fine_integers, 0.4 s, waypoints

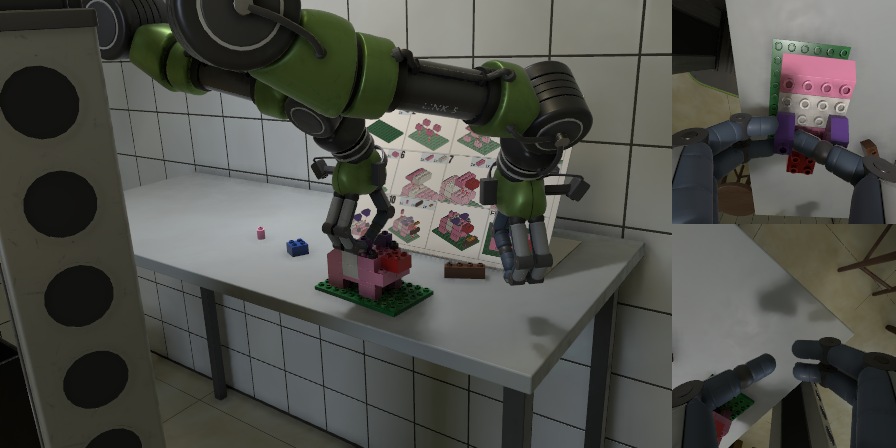R 377 -219 816, 0 0 -100, -44 -90 0, 14, tips 0 -16 129, 12 15 130, -12 15 130. L 283 -13 819, -2 -2 -100, 97 25 -3, 10, tips 0 14 129, 12 -13 130, -12 -13 130. Base. Camera -187 -724 1138, 49 81 -31, 85 -53 -6
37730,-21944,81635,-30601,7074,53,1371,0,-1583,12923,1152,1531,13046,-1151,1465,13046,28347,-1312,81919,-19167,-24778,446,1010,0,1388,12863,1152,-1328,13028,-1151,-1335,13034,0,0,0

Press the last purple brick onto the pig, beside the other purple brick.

37697,-21859,81673,-30601,7075,59,1339,0,-1494,12917,1151,1519,13053,-1151,1458,13036,28292,-1272,81102,-19166,-24780,454,0,0,448,12396,1152,-463,12616,-1151,-470,12622,-3,7,-3
